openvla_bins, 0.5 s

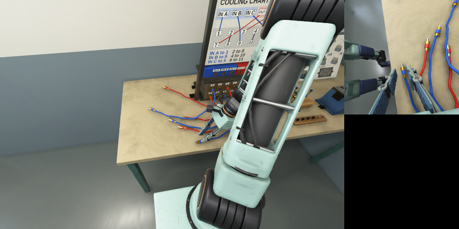R 159 107 717, -41 64 65, -21 -76 62, 30. Base. Head -9 50. Camera 690, 0 -64 -77

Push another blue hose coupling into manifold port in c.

129 147 153 128 128 128 56 128 128 128 128 128
